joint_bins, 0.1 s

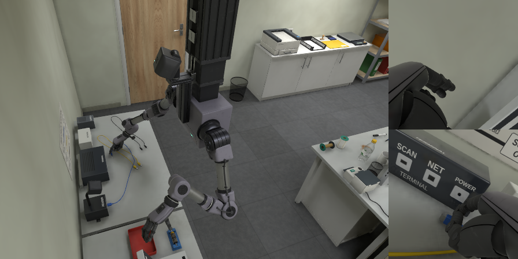R joints 0 40 45 112 -32 -73, 367 -566 10, 19 16 -97, 98 -8 18, 0, tips 33 78 94, 26 110 121, 5 40 64, -11 38 59, -27 36 55. L joints -2 32 142 4 -95 7, 416 401 427, 14 41 -90, -99 3 -14, 96, tips 15 12 123, 26 -105 124, 5 -106 125, -16 -106 122, -40 -102 103. Torso joints 602. Base. Camera 616 982 1535, -39 -66 -65, -89 46 6

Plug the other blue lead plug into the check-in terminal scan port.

127 128 129 128 129 129 0 128 128 128 128 128 128 128 128 128 128 128 128 128 128 128 128 128 128 128 128 128 255 128 128 128 128 128 128 128 128 128 128 128 128 128 128 128 128 128 128 128
